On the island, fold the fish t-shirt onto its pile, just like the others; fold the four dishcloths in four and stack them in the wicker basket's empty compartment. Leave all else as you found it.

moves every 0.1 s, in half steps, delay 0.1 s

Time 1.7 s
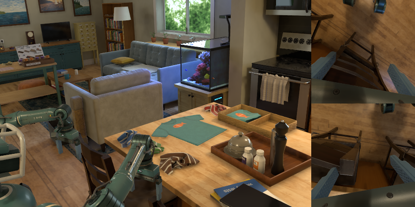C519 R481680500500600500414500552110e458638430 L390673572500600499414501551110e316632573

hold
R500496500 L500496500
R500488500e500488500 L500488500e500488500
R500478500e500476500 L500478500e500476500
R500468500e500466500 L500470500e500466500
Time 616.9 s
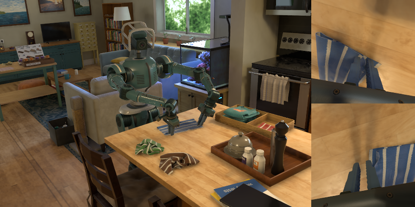C519 R513707690500598521444483581014e445640708 L564706725462592493556517419014e573638801

R506460491484500489500 L506462491495502474500
R505462493486500491500 L505464493495502476500e501452504
R503476495493500493500e489482494 L503478495497502486500
hold
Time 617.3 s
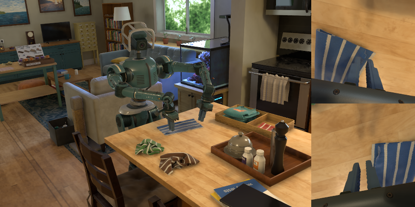C519 R514699688507599511444495582014e439635706 L565699724477597490557505418014e573629801

hold
hold
hold
hold
hold
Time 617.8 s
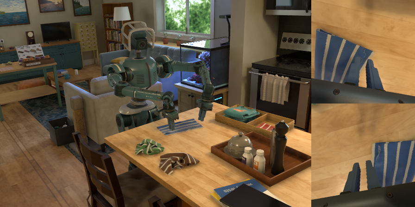C519 R514699688507599511444495582014e439635706 L565699723477597491557505418014e573629801

L498498498
hold
hold
hold
R496500503500486500518 L474500501500486498518
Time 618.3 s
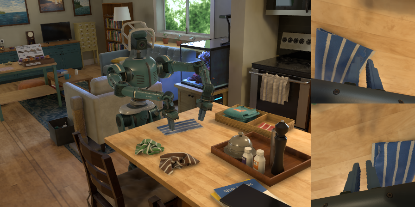C519 R514699688508599511444495582014e439635706 L565699723477597491557505418014e573629801

R491498506498472498500 L447498502500474498500
R487498507498468498500 L437496502500470498500
R489498506498468498500 L437496500500468498500
R491500508500470498500 L437498500500468498500
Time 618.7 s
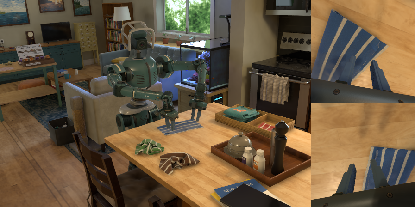C519 R512699690506599511426497568032e437635706 L552698724482597486573504432032e573624802

R489500506500470498500 L439498502500468498500
R489500506498468498500 L437496502500470498500
R489498508498468498500 L437496502502470498500
R489498508500468498500e491494498 L437498502502468500500e471468477
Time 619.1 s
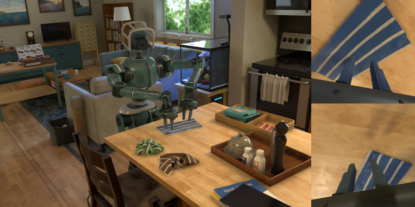C519 R509699691504599512412498548032e435635705 L538698724488598482587502451032e569619799

R489500506500470498500e491492498 L440500504500468500500
R489500506498470498500 L440498504500468498500
R489500508498470498500 L439498502502468498500
R493500507500470498500 L445500499502470498500
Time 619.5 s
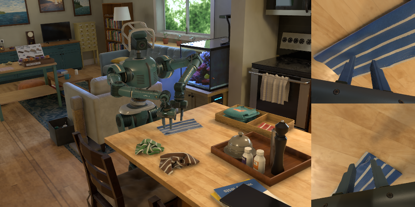C519 R507699693503599511403500526032e433634705 L525697724495598480597500474032e562612793

R496504509502470498500 L451504497502470498500
R498504509501470496500 L454506495502470498500
R496504509499470496500 L454506495502470498500e451486471
R496504509500472498500 L454506495502470498500e449488471
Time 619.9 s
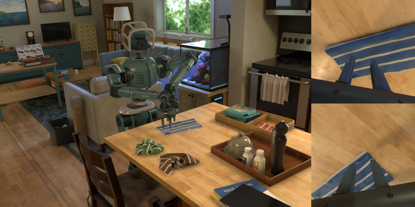C519 R506699695503599512400502503032e432635704 L515698723502598480600498497032e552609787

R496504509502472498500 L455506497504470497500e452496473
R498504511501470496500 L456506496504470497500e452498475
R496504509499470496500 L454506495502472500500e451498477
R496504509500472498500 L454504495502472498500e457510478
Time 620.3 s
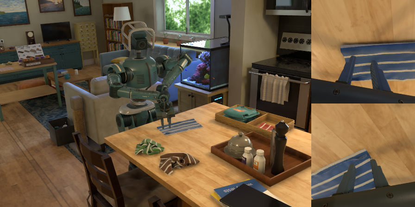C519 R505700697502599513402505480032e431636704 L505700722508598483598496519032e541608781

R496504509500472498500 L455504497502470498500e467524478
R498504511501470496500 L456506496502470498500e469528480
R498504509501472496500 L458506494502472498500e470530481
R497502505500484498500 L473502497502484500500
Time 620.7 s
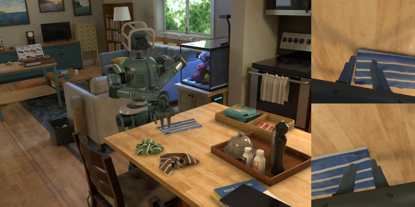C519 R505701699502599514409507459032e430637704 L495701721513598487591493541032e533614777

L492500500500496500500
hold
L502500500500500500500
hold
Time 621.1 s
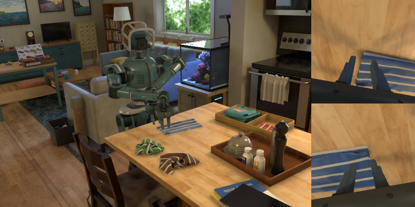C519 R504701699501599514410507458032e430637704 L494701721514598487590493543032e532615776

R500502500 L502502500
R500512500 L506512501e510516498
R500522500 L510522500e518530498
R500526498 L512526500e516530499
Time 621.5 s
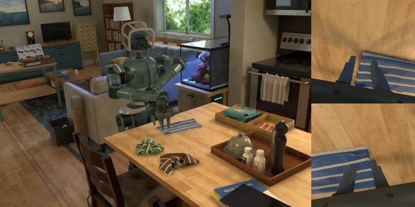C519 R504704699502599514410507458032e430638704 L495703721514598487590493542032e534618776

R500524498 L512524500e510518500
R500520500 L508518500
R500514500 L502512502
R500512500 L500508500
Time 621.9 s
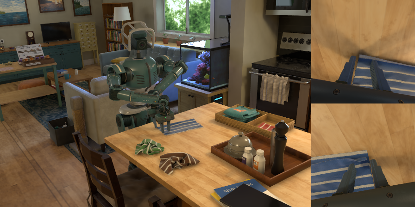C519 R504708699501599514410507458032e431640704 L497708721514598487590493543032e536621776

R500512500 L500508500e504514499
R500512500 L500508500e508518500
R500510500 L500508500e508518500
R500506500
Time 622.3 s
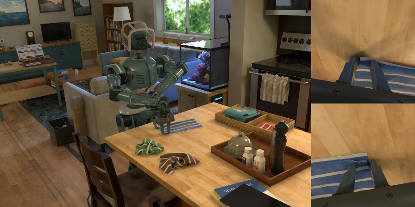C519 R504710699501599514410507458032e431641705 L497709721514598487590493542032e537624776

hold
hold
R500504500
hold
R500506500
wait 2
R502506500502500500468 L502504500500500500469
R502506502
R504506501 L504504501
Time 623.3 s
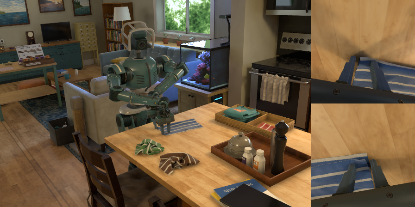C519 R504711699501599514410507458028e431641705 L497709721513598487590493542027e537624776

R507504505
R502504502 L504504501
R500506500 L502504502
R502506500 L502504502
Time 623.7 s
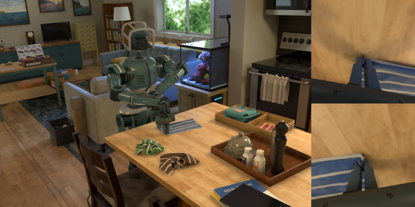C519 R505710700502599514410508458007e432641705 L498709721514598487590493543007e538624776

R502506502500500502500 L504504501
hold
hold
hold
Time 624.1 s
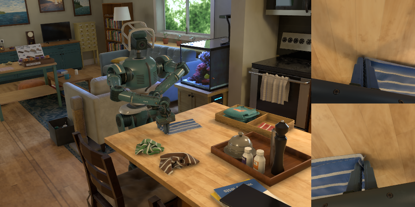C519 R505710700501599514410507458007e432641705 L498709721514598487590493543003e538624776

R502494502 L502492502
R505480503498500502500 L503480504500500502500
R507472503 L503474504498500502500
R507470503498500502500 L505472503498500502500
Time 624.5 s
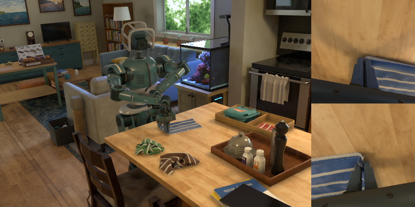C519 R506707700500599513410506458007e433640705 L499706722513598487590494543003e540622777

R507470503499500504500 L504472501499500504500
R507470503 L504472501
R507462507500506502500e508476500 L511464506500506500500
R508452509500510502500e504470499 L516452509500512500500
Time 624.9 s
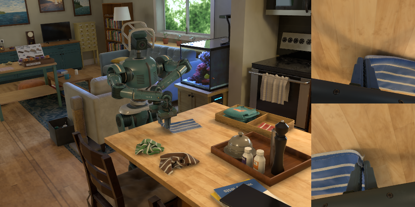C519 R508700701498599513409504459007e435636705 L500698723511598486591496541003e543618779

R508446511500512502500e504472501 L518448511500512500500e516484509
R510446510502512500500e504476501 L521448512500512500500e523466524
R510448510502512500500 L521448512500512500500e523462526
R508448511502512500500 L518448511500512500500e523472524
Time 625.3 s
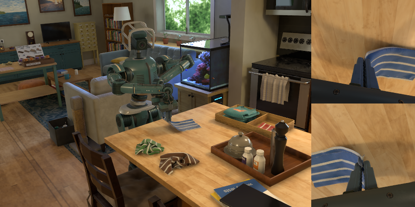C519 R510688703499599514405504468007e436630705 L504687725509598485595496532003e549611784

R510446510500512502500 L518448511500512500500e523476524
R510448510500514502500 L521448512500514500500e523476526
R509446515502520500500 L525448515500520500500e529476531
R508446521502526500500 L530446519500526500500
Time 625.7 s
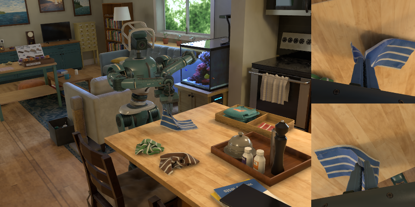C519 R512676706501599515402504480007e437624706 L509675728507598484598497521003e555605790

R507448523502528502500 L531446520498530500500
R507448525502528502500 L531448522498530500500
R509446525502530502500 L533448522500530500500
R509448525502530502500 L531446520500530500500
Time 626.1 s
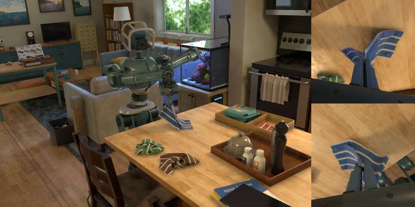C519 R514664711503599516400503502007e438619707 L516663733502598482600498498003e563603799

R509448525502530502500 L531446520500530500500
R507448525502530502500e502466510 L531446522500528500500
R507446523502528500500 L531448522500528500500
R507448523502528500500 L531448520498530500500e519490535
